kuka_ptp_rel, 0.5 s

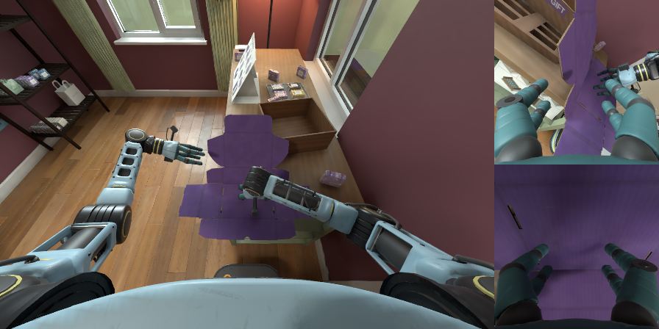R joints 33 19 -68 101 23 -90 -22, 419 -28 854, 27 -1 -96, 2 100 0, 79, tips 18 -47 131, 19 48 131, -19 48 131, -19 -47 131. L joints 33 22 -4 55 84 -95 38, 543 196 949, 5 -90 -43, -73 -32 60, 81, tips 19 49 131, 19 -48 131, -19 -49 131, -19 48 131. Torso joints 787. Base. Head 0 54. Camera 127 1 1476, 58 0 -82, 0 -100 0

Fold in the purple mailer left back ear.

R: PTP_REL {A1 2.53, A2 -3.96, A3 3.80, A4 -12.50, A5 10.48, A6 -1.32, A7 -7.89}
R: GRIP(78.1)
L: PTP_REL {A1 -7.54, A2 1.15, A3 -1.83, A4 7.89, A5 -4.48, A6 6.61, A7 -17.47}
